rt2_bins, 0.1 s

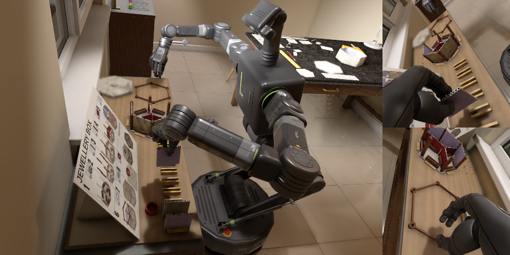R 425 -398 84, 0 0 -100, 50 87 0, 21, tips 15 29 124, 24 65 125, 6 65 125, -10 41 66, -21 39 60. L 458 272 162, 0 0 -100, -11 99 0, 3, tips 15 -37 124, 24 -55 125, 6 -55 126, -10 -42 58, -22 -41 53. Base. Camera 585 923 775, -22 -76 -61, -98 17 14

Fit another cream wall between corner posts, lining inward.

0 128 128 128 128 128 128 199 128 128 128 128 128 128 128 128 128 128 128 128 128 128 128 131 111 135 128 128 132 255 128 128 128 128 128 128 128 128 128 128 128 128 128 128 128 128 128 128
